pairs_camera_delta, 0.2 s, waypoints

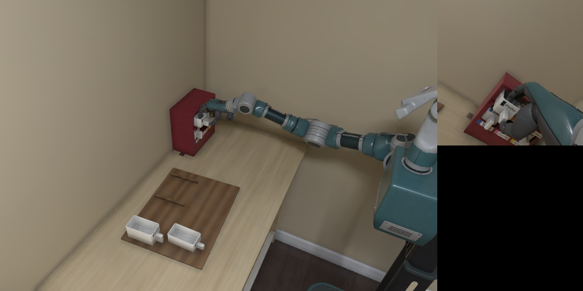R -55 -118 1476, -42 58 69, -79 -61 3, 40, tips 15 19 125, 24 74 126, 6 74 126, -10 41 62, -22 40 57. Base. Camera 1050, 2 -78 -63

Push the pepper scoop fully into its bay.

position x=+0 y=+0 z=+0 grip=-1 thumb thumb_x=+0 thumb_y=+0 thumb_z=+0 middle middle_x=+0 middle_y=+0 middle_z=+0 ring ring_x=+0 ring_y=+0 ring_z=+2 little little_x=+0 little_y=+0 little_z=+1 | base forward=+0 left=+0 turn_left=+0.0
